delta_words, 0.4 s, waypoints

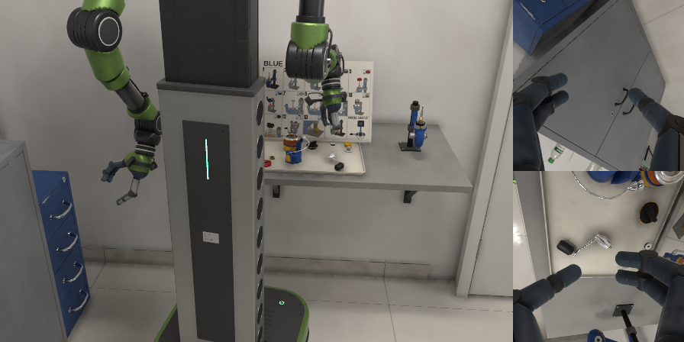R 242 681 1649, 5 98 18, -15 -17 97, 36, tips 0 -27 129, 12 26 130, -12 26 130. L -431 783 1432, -70 72 -5, 53 47 -70, 72, tips 0 45 145, 12 -44 146, -12 -44 146. Base. Camera 1567, 0 45 89, 100 0 0

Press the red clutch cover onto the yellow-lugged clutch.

R left 172 down 58 near 9 tipnear 10 cw 26 tipleft 6 close 1t500500500i500500500m500500500 L right 0 open 1t500500500i500500500m500500500
